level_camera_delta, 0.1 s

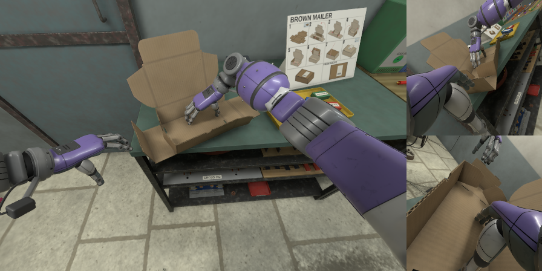R 0 443 450, -7 99 13, -93 -2 -36, 96, tips 15 -12 122, 21 106 124, 4 107 125, -13 107 122. L -243 384 213, 20 96 18, -52 26 -81, 96, tips 15 9 124, 21 -101 125, 4 -102 125, -12 -102 121. Base. Head -5 51. Camera 458, 0 78 63, 100 0 0

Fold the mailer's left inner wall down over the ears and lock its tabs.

R502516499499500499492t501504500i500500500m501498501r500500500 L512503510514503489492t500492502i500505501m500501500r500501500 B500500500
